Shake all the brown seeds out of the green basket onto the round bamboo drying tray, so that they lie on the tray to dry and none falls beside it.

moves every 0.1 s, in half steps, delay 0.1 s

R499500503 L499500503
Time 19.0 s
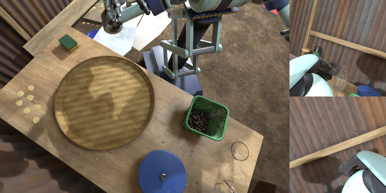C571 R498582341552547429431475433096t515488623i521606624m504606625r487607622e468644401 L642597337423555468481527594096t515512623i521394624m504394625r487393622e720643397

R504502492501498497500t500503501i500497501m500496500r500496500 L499498503
R514510474504492492500t500507501i500493501m500493500r500493500
R524518453507488488500t500510501i500490501m500490500r500490500
R533524434507486486500t500511500i500489500m500489500r500490500
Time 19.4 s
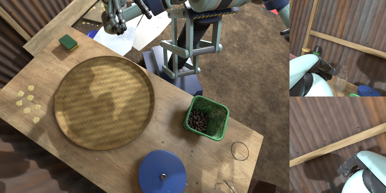C571 R502584335558546433433480428089t515495624i521598626m504600625r488600622e468645401 L642597337423555468481527594096t515512623i521394624m504394625r487393622e720643397

R541526422510484483500t500511500i500490500m500489500r500489500
R550526416510482483500t500511500i500490500m500489500r500489500
R556526414512482485500t500511500i500490500m500489500r500489500
R557528416513484487500t500506500i500490500m500489500r500489500
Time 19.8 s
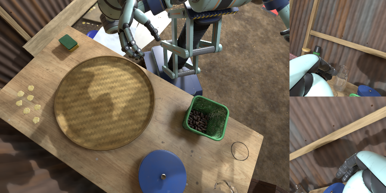C571 R513590317572544446442495419062t515508624i521585626m504586625r488586622e467642399 L642597337423555468480527594096t515512623i521394624m504394625r487393622e720643397

R561530418512486489500t500512500i500495500m500497500r500495500e478434481
R563530421512486492500t500501500i500499500m500499500r500499500
R565532425511486495500t500502500i500498500m500498500r500499500
R567534428511488498500t500506499i500494499m500496499r500498500
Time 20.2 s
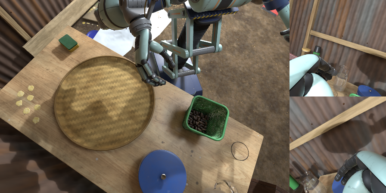C571 R525596301579544458451505413051t515515624i521581626m504582625r488581622e464632396 L642597337423555468480527594096t515512623i521394624m504394625r487393622e720643397

R570540431512490499500t501522496i500486498m500492499
R567546435510490501500t500502500i500499500m500499500
R565550439509490503500t500494501i500504501
R566552444509490506500e545326434
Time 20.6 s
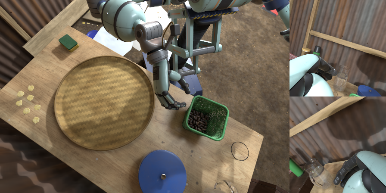C571 R541606285582547469458513410034t515525623i521573625m504576625r488579622e462609389 L642597337423555468480527594096t515512623i521394624m504394625r487393622e720643397

R566558448508490509500e567352416
R567566450507492510500
R562566456507492510500
R556564462505492511500
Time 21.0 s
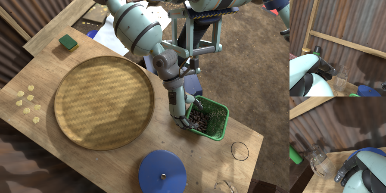C571 R554620273581555478464517408047t515516624i521578626m504578625r488579622e472581376 L642597337423555468480527594096t515512623i521394624m504394625r487393622e720643397

R546554471504496509500
R534542482502496506500
R520524491501498504500
hold
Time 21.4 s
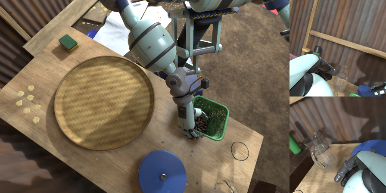C571 R563632267578560483466518407047t515516624i521578626m504578625r488579622e483575363 L642597336423555468480527594096t515512623i521394624m504394625r487393622e720643397

R501500504
hold
hold
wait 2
R500498507
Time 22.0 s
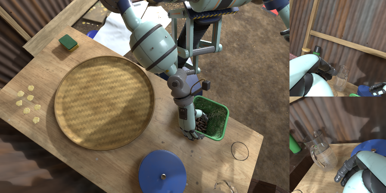C571 R563632266578560483466517408047t515516624i521578626m504578625r488579622e484575362 L642597336423555468481527594096t515512623i521394624m504394625r487393622e720643397

hold
hold
R499500506t500501500i500499500
R501510504t500505500i500496500m500496500r500496500
R503522505t500506500i500494500m500495500r500495500
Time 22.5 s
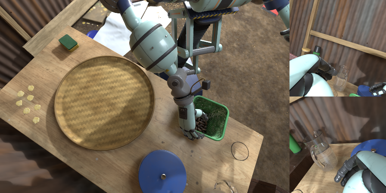C571 R563632267578560483466517408047t515516624i521578626m504578625r488579622e484575362 L642597337423555468481527594096t515512623i521394624m504394625r487393622e720643397

R505536504i500494500r500495500
R506544501t500504500i500494500m500495500r500495500
R508552497t500504500i500494500m500495500r500495500
R509556496499500498500t500504500i500494500m500495500r500495500
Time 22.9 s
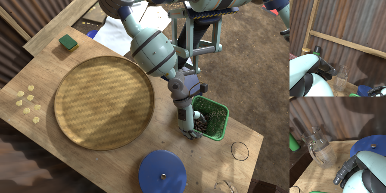C571 R565641266578561483466517408034t515522625i521570626m504572625r488572622e484581358 L642597337423555468481527594096t515512623i521394624m504394625r487393622e720643397

R509552499t500504500i500494500m500495500r500498500e526532463
R507542500t500505500i500494500m500501500r500501500e530520465
R506530501t500505500i500499500m500502500
R503520501t500505500
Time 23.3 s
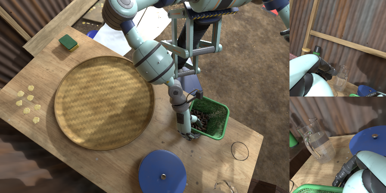C571 R567652265578560483466517408023t515527625i521563626m504568625r488570622e486588355 L642597337423555468481527594096t515512623i521394624m504394625r487393622e720643397

R501512502t500505500
Rt500505500
Rt499505500
Rt499505500
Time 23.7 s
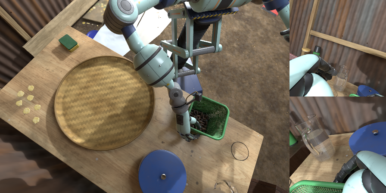C571 R567654265578560482466517408019t516533625i521565626m504570625r488571622e486589354 L642597336423555468481527594096t515512623i521394624m504394625r487393622e720643397

Rt500505500
Rt500505500
Rt500505500
Rt500501499i500498499
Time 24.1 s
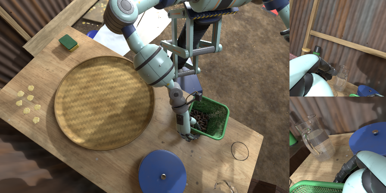C571 R567654265578560482466517408014t515538625i521565626m504570625r488571622e486589354 L642597337423555468481527594096t515512623i521394624m504394625r487393622e720643397

Rt501510496i500492498m500497499r500498500
R498500504t503523489i499485495m500493498r500496499
Rt505535480i499479492m500489496r500494498
Rt505532480i499480491m500490497r500494498
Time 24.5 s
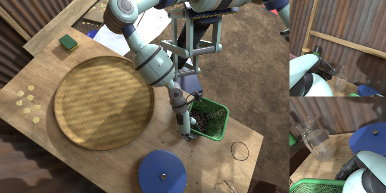C571 R567654265578560482466517408003t516545622i521559624m504567624r488569622e486589354 L642597337423555468481527594096t515512623i521394624m504394625r487393622e720643397

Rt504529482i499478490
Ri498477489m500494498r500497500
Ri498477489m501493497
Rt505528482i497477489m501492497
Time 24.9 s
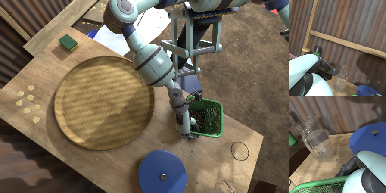C571 R567654265578560482466517408000t516549621i524559624m504563623r488565620e486589354 L642597337423555468481527594096t515512623i521394624m504394625r487393622e720643397

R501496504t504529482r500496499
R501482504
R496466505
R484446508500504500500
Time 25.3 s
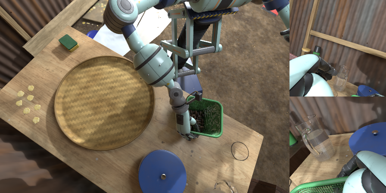C571 R567652265578560482466517408000t514548621i519559624m505562623r487565621e486586355 L642597336423555468481527594096t515512623i521394624m504394625r487393622e720643397

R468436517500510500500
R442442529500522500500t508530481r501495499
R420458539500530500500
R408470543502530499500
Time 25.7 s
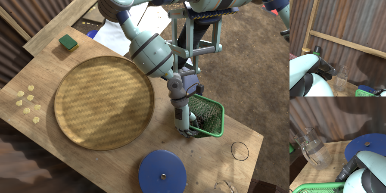C571 R560641268576560475458517411000t512547621i519558624m505562623r487565621e480583362 L643597336423555468481527594096t515512623i521394624m504394625r487393622e720643397

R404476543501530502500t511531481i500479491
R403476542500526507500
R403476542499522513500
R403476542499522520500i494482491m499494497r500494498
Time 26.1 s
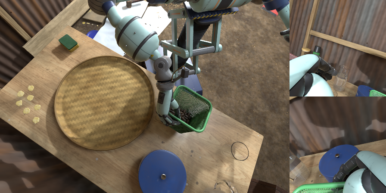C571 R537635277566562458438515423000t514546622i526555624m505562623r488566621e465598383 L642597336423555468481527594096t515512623i521394624m504394625r487393622e720643397

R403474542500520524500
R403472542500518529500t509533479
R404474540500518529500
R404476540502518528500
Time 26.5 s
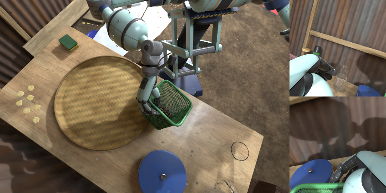C571 R516630285547573449426501433000t515546622i528554624m504562623r488565621e462617393 L642597336423555468481527594096t515512623i521394624m504394625r487393622e720643397

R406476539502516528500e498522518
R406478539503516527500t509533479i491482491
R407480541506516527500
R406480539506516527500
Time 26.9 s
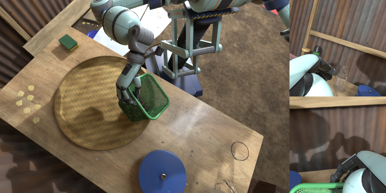C571 R498627291528580446420488441000t515546622i528555624m504562623r488565621e462626398 L642597337423555468481527594096t515512623i521394624m504394625r487393622e720643397

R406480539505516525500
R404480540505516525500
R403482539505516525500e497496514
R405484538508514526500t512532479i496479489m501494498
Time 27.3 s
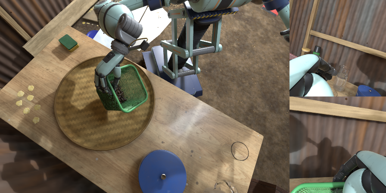C571 R474623301503585448417473451000t514546622i523557624m504562623r488564621e463634405 L642597336423555468481527594096t515512623i521394624m504394625r487393622e720643397

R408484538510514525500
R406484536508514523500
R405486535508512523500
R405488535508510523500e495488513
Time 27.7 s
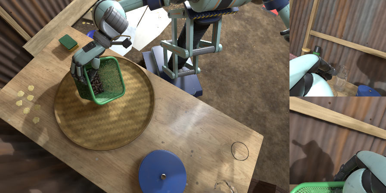C571 R452621308483587454418461457000t515547622i523557624m504561623r488563620e464637410 L642597336423555468481527594096t515512623i521394624m504394625r487393622e720643397

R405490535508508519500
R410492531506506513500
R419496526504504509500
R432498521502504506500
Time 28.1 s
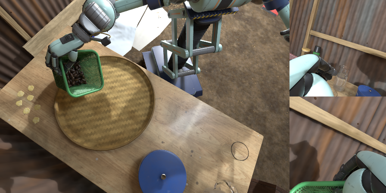C571 R434619314471586459421454459000t515547622i523558625m504561623r488562620e464638413 L642597337423555468481527594096t515512623i521394624m504394625r487393622e720643397

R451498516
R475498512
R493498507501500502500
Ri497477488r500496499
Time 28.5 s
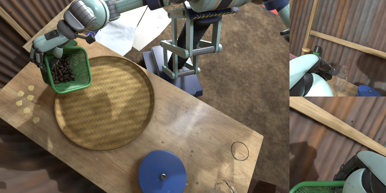C571 R423619318468586460422452460000t515547622i523558625m504561623r488562620e464640415 L642597337423555468481527594096t515512623i521394624m504394625r487393622e720643397

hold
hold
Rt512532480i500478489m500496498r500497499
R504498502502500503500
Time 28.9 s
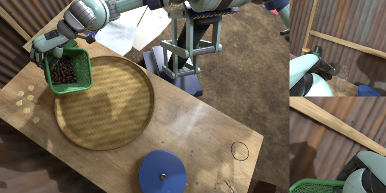C571 R423619318467586461422452460000t515547622i519559624m504559622r488559620e464640415 L642597336423555468481527594096t515512623i521394624m504394625r487393622e720643397

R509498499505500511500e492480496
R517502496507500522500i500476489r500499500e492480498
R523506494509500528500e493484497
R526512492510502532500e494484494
